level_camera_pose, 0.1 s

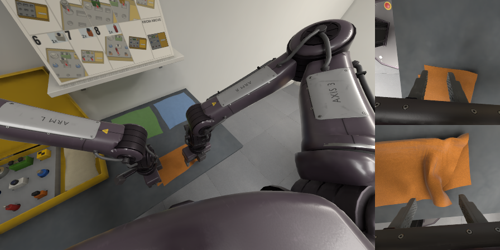R 37 558 232, 0 100 0, 86 0 51, 76. L -138 552 152, 0 100 0, -49 0 87, 34. Base. Head -15 52. Camera 599, 0 79 61, 100 0 0
R509640308500600500586500551076 L465638288500600500451500587034 B500500500 E500500

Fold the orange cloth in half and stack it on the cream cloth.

R509643308 E501500
